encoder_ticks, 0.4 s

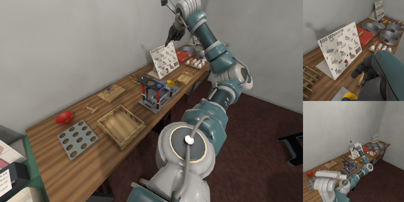R joints 91 112 -55 90 -121 85 -114, 279 -733 444, 44 -10 -89, 0 -99 11, 25, tips 15 19 124, 16 74 125, 6 44 74, -10 41 66, -22 39 59. Torso joints 743. Base. Head -65 45. Camera 85 -81 627, 30 -64 -71, -91 -42 0
3088,3317,1426,3067,675,3018,753,25,15,19,124,16,74,125,6,44,74,-10,41,66,-22,39,59,743,0,0,2048,1308,2561

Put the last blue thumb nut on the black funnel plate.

2952,3283,1343,3066,609,2900,923,25,14,19,124,15,74,125,6,44,74,-10,40,66,-21,39,59,744,0,0,2048,1308,2561
